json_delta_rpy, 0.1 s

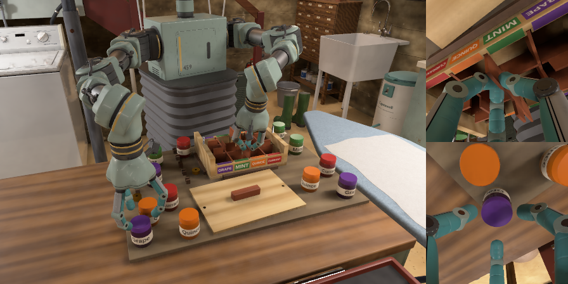R 630 -446 100, 0 0 -100, 99 12 0, 54, tips 0 -35 147, 30 18 146, -30 17 147. L 501 -54 87, -26 7 -96, -23 -97 -1, 0, tips 0 10 145, 4 -3 145, -5 -3 145. Base. Camera 1157 -578 549, -75 46 -47, 53 85 -1

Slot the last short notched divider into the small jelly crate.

{"left": {"position": {"x": -0.1, "y": -0.1, "z": -1.6}, "grip": 0.27}}
